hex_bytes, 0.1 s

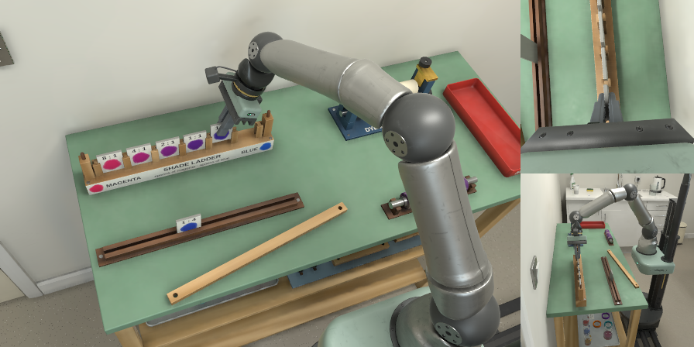R -6 843 673, -37 92 -14, -35 1 94, 5. Base. Camera 940, 8 83 55, 100 -10 0

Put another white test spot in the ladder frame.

7EC80082F800800800FFD800800800
